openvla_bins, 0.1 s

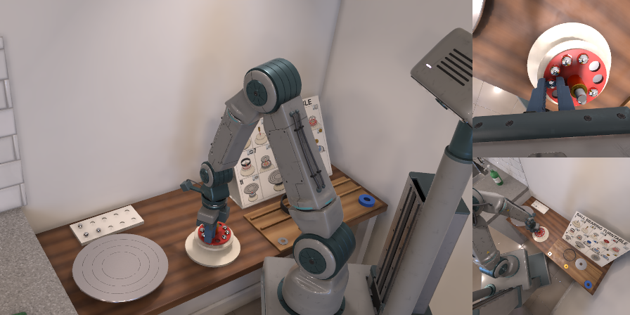R -75 223 1461, -11 83 55, 35 -49 80, 15. Base. Camera 1060, 10 -83 -54

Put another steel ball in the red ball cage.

128 128 128 128 128 128 48 128 128 128
